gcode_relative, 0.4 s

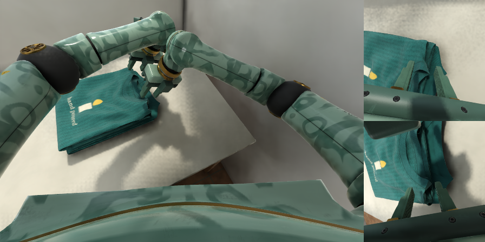R 477 94 903, 0 57 -82, 37 -76 -53, 42. L 614 156 902, 17 58 -80, 38 -78 -49, 40. Base. Camera 148 -3 1310, 46 -2 -89, -5 -100 0

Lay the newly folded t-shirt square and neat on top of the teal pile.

T1 G91 G1 X0.5 Y1.0 Z-0.1
T2 G91 G1 X-2.0 Y-0.4 Z-0.8 A0.3 B0.3 C-0.1 S40.4
